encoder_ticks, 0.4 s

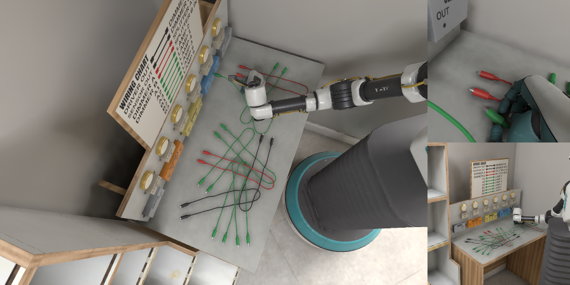R joints 15 22 67 -19 -88 133, 400 -546 776, 27 -23 -93, -66 -76 0, 10, tips 17 29 106, 18 64 108, 6 44 74, -10 40 66, -22 39 60. Torso joints 384. Base. Camera 617 36 1985, -2 -29 -96, -97 25 -6
2213,2302,2806,1827,1044,3562,10,17,29,106,18,64,108,6,44,74,-10,40,66,-22,39,60,384,0,0,2048

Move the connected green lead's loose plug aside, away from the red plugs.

2212,2302,2805,1827,1047,3563,3,17,33,107,18,59,108,6,44,74,-10,40,65,-21,39,60,384,0,0,2048
